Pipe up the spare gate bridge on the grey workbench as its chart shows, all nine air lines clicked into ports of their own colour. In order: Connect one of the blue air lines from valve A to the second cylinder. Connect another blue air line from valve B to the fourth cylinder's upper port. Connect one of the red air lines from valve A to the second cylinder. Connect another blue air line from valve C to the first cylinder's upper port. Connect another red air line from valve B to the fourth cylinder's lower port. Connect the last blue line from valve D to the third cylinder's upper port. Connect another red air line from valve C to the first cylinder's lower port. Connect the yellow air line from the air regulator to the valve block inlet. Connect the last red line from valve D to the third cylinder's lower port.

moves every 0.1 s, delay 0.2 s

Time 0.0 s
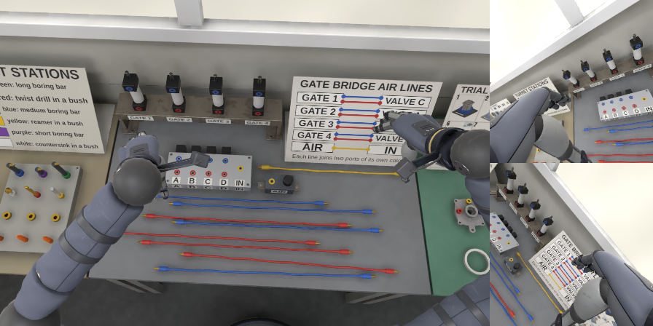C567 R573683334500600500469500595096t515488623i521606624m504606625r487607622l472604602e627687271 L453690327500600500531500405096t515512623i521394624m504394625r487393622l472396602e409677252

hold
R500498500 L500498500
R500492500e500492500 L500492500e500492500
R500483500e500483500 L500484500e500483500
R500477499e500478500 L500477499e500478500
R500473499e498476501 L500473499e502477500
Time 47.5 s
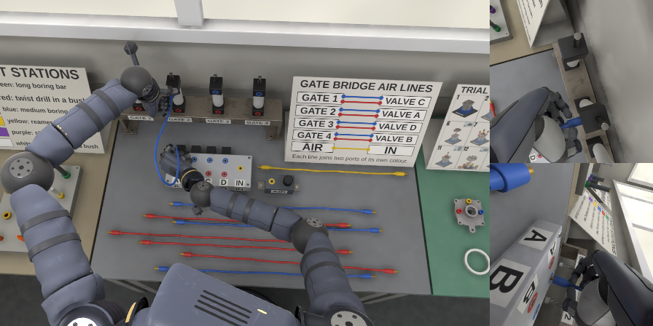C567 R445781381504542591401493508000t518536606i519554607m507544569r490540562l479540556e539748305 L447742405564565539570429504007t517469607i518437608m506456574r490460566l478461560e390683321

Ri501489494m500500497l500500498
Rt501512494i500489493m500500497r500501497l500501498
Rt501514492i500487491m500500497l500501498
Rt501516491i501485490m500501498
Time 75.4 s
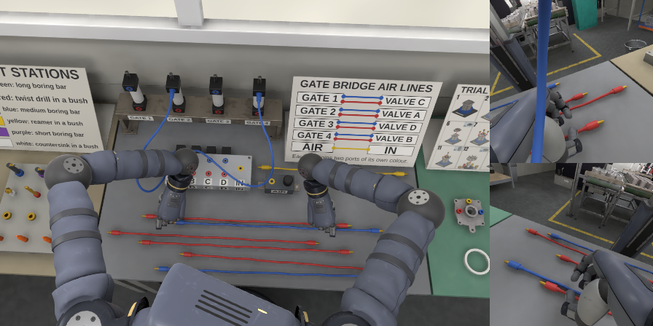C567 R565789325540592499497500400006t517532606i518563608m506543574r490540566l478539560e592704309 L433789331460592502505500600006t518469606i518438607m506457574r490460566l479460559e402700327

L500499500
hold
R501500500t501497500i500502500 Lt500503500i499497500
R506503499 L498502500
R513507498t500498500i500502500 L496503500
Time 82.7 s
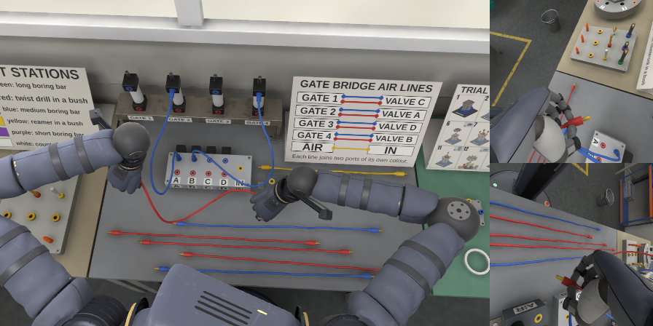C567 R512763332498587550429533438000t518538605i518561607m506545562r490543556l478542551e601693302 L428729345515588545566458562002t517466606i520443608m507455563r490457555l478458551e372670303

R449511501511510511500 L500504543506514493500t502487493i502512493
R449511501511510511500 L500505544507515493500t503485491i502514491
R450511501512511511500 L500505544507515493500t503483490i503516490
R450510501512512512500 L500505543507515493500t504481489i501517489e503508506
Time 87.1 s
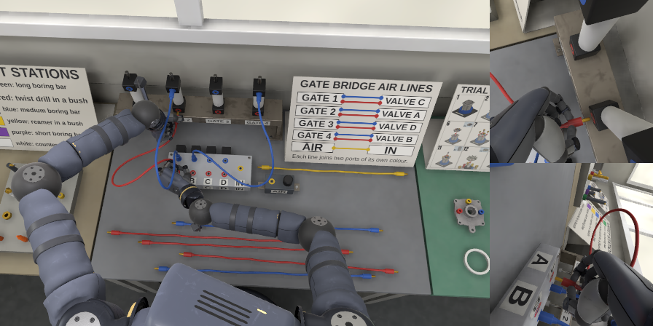C567 R445781369505541591401494508000t518538606i518561608m506545563r490543555l478542551e543748305 L446770400565565540570429503002t516466607i519443608m507455562r490457555l478458550e389696320

R500504500 L500500504
R500505500t502515491i503486492 L500500503
Rt503517489i504484490 L500500503
R501504500t503519488i503482489 Lt503487494i502512493m500500501
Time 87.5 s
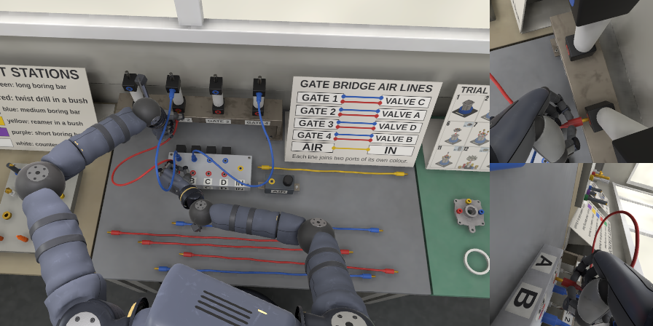C567 R445782369505541591401494508000t517538606i518561608m506545563r490543555l478542551e543748305 L447770402565565540570429503002t516466607i519443608m507455562r490457555l478458550e390697321

Rt504520487i503481488 Lt503485492i503514491
Lt503483491i502516490
Lt503481489i501518488
Lt504480488i504519487
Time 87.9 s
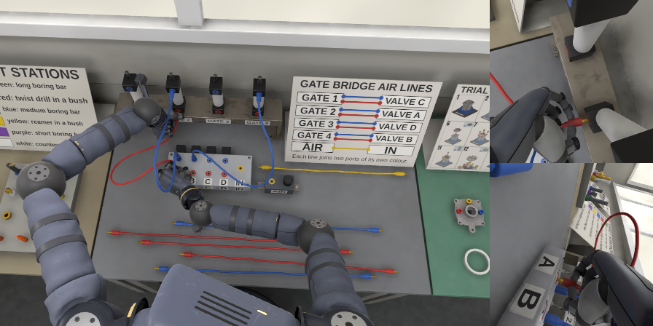C567 R445783369505541591401494508000t517538606i518561608m506545563r490543555l478542551e543749304 L446770402565565539570429503002t516466607i521443608m507455563r490457555l478458550e390697321

Lt504479487i504520486
hold
Lt505479487
hold
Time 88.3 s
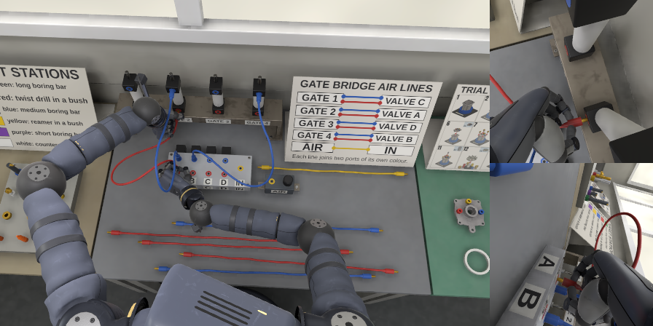C567 R445783369505541591401494508000t517538606i518560608m506545563r490543555l478542551e543749304 L447770402565565540570429503002t515465606i519443608m507455563r490457555l478458550e390697321

hold
R499505499 L501498505
R499509498499500500500 L501496508
R500512498 L501496510500500499500
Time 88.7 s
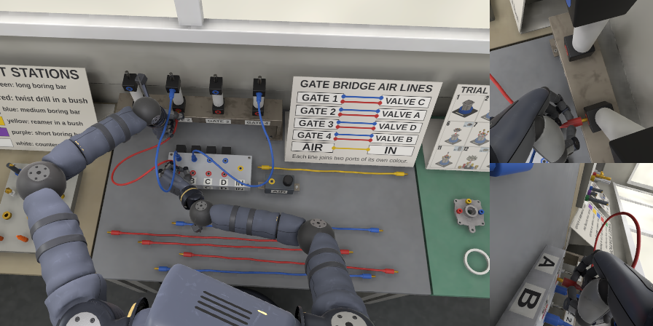C567 R445783369505541591401494508000t517538606i518561608m506545563r490543555l478542551e543749304 L447770402565565540570429503001t516465606i519443608m507455563r490457555l478458550e390697321

R501511498 L502496511
R502512498 L502496511
R503512500 L501496512
R503512501 L502496512
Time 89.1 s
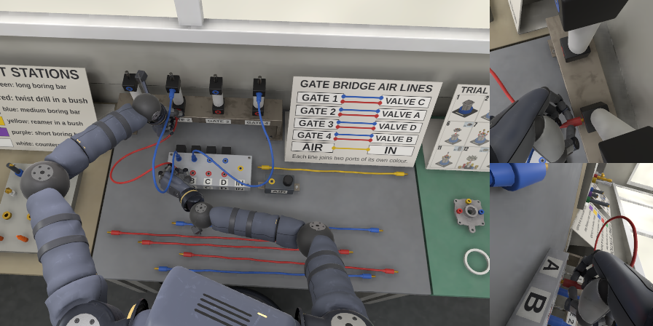C567 R445785368504541591400494508000t515538606i518561608m506545563r490543555l478542551e543750303 L447769404565565539570428504001t515465606i518443608m507455563r490457555l478458550e392697322

R503512502 L503497510
R502509503 L503498509
L503499509
R501509503 L502498509
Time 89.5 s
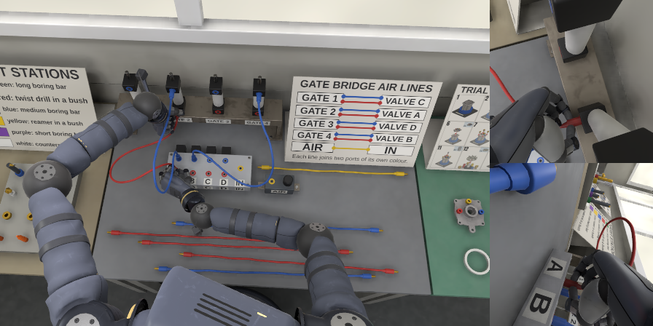C567 R445787368504541591401493508000t514539606i518561608m506545563r490543555l478542551e543751303 L447769405565565539570428504001t515465606i518443608m507455563r490457555l478458550e393697323

R500509502e498499500 L501498509
R500506502e499498501 L501498506
R500502502e500498502 L500499503
R499499502 L500500500
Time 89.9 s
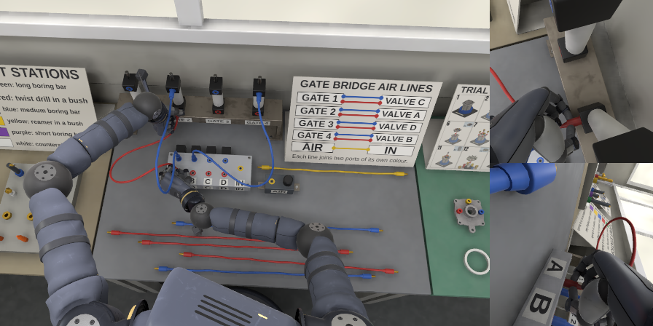C567 R445787368504541591401493508000t514539606i518561608m506545563r490543555l478542551e542750303 L447769405565565539570428504001t515465606i518443608m507455563r490457555l478458550e393698323

R499496502 L500500497
hold
Lt503483490i504517489m500500499
Lt502485492i503515491
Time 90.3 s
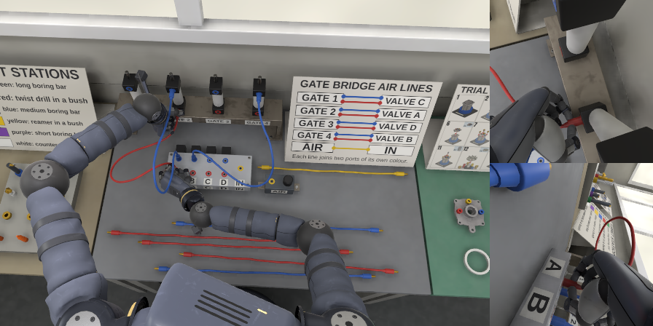C567 R445786368505543590400494508000t516538606i518560608m506545563r490543555l478542551e543749304 L447770405565565540570428503001t517465607i519443608m507455563r490457555l478458550e392697322

Lt502485491
R500500500500500500500 Lt503482490i504517489
Lm500500501
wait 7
Rt504517489i504483489m500499501r500499501l500500501 Lt502485491i503515491m500501501r500500501l500501501
Rt503507495i502491495m500499505r500498504l501499503 Lt501492495i501506495m500501505r500501504l501502503
Rt502497500i500499499m500500507r500499506l501498507 Lt501501499i500497499m500501508r500502509l501503506
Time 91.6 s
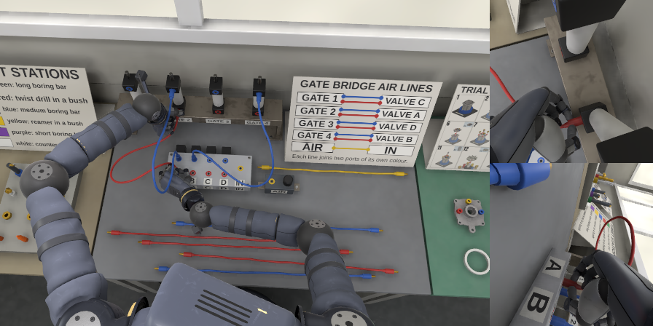C567 R445786368505542590400494508000t516538606i518560608m506545563r490543555l478542551e543749304 L447770405565565539570428503001t517465607i518443608m507455563r490457555l478458550e392697322

Rt502493502i500502500m500499510r500498506l501498505 Lt500503500i499494500m499499507r500502506l501502507
Rt501493501m500498505r500499503l500499504 Lt500503500i499495500m500502505l500501506
Ri500502500m500499504r500500502l500500503 Lt500503500i499496500m500501504r500500502l500500505
R500495492t500499499r500500502l501500504 L493494496t500501500i500499500l500500504
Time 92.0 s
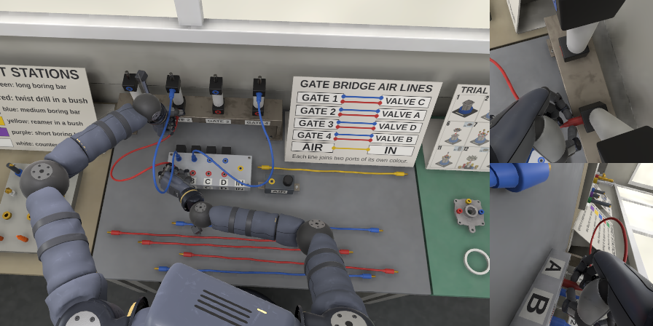C567 R445786368505542590400494508004t518533607i518562608m506544572r490541562l479539557e543749304 L447770404565565539569428503005t517467606i518439608m506456571r490459563l479461557e392697322

R499489479r500500502l501500504 L483484490r500500502
R497486465501500501500t500501500r500500502l501500502 L475473484i500501500r500500502l501500500
R496486456i500499500r500500502l500500499 L472464481500501500500l500500498
R499487453500500499500e505508492 L476459482
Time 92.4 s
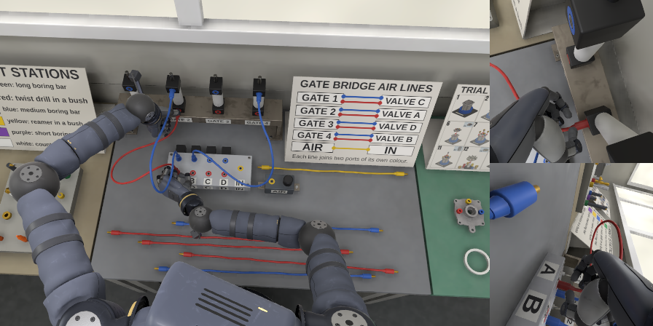C567 R444783362504542590400494508007t518531606i518563608m506543574r490541564l479539561e544750303 L442765402565565539570428503007t517469606i518437608m506457574r490459565l479461562e388695320

R503488453499499498500r500499501l500500499e506505494 L484455485
R516490461496497497500e518500498 L493452487
R531492471493494494500 L499450487499499501500
R542494481491491491500 L504457481498495502500
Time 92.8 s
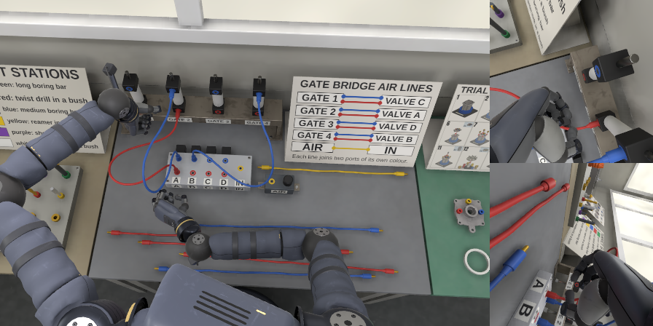C567 R445778342503543590400495506006t518531607i518562608m506543574r490540566l479539560e547753299 L433747394565565539570428503007t517469606i518437608m506457574r490459566l478461560e376687311

R547495489489490490500 L509470470496490504500
R549496494489489490500e551463512 L511483463494487506500
R549496495489489490500e550457510 L512493461493485507500
R549497495488490490500e547454506 L512499461493484508500e509484504
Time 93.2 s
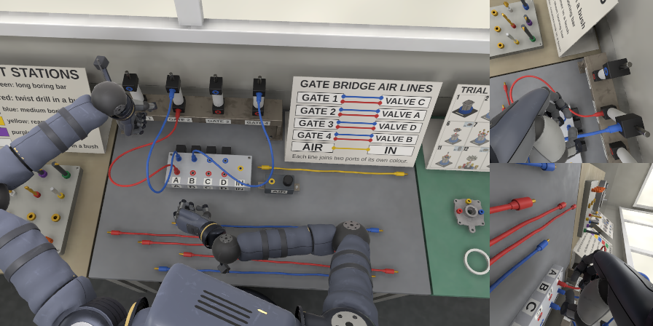C567 R463776334498555583401508492006t518531607i518562608m506543574r490540566l479539560e564747302 L435731384558569543572432513007t517469606i518437608m506457574r490459566l478461560e373679307

R549497494488490490500e544452502 L512501460493484508500e511485506
R549496494489490490500e542449498 L513500460492484507500e513488507
R548496494489490490500 L513500461492484507500e515489509
R548497495488490490500 L512501461493484508500e517490510
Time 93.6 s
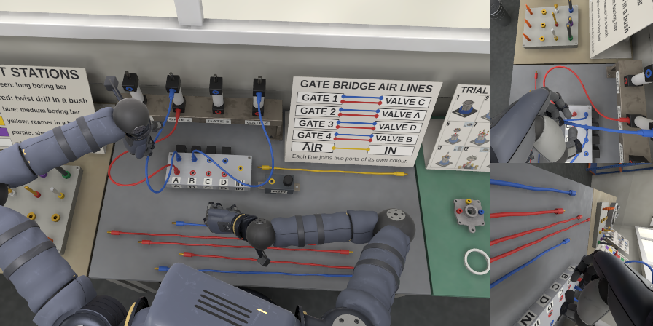C567 R484775330494568573405520474006t518531607i518562608m506543574r490540566l479539560e585728305 L439730367539579547573442536007t517469606i518437608m506457574r490459566l478461560e376672308

R549497495488489490500 L512501461493484508500e518490510
R549496495488490490500 L513501461493484507500e519490510
R548495495489490491500 L513500460493484507500
R548496495489490491500 L512500460493484507500
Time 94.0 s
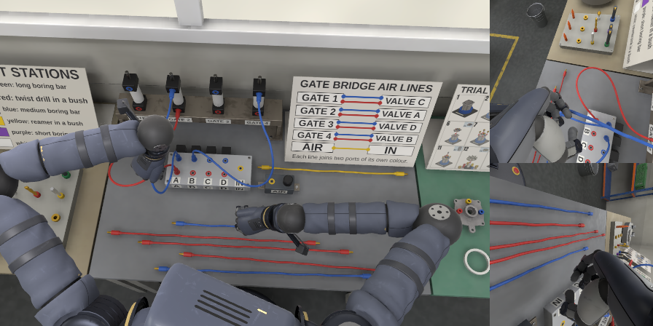C567 R505774327495580560415528455006t518531607i518562608m506543574r490540566l479539560e600706301 L443730349518587546567455559007t517469606i518437608m506457574r490459566l478461560e382668311

R548496495489490490500 L512500461492484507500
R548496495489490490500 L513502462492483507500
R548496495488490490500 L513505462493484507500
R549496495488490490500 L512516465493485507500
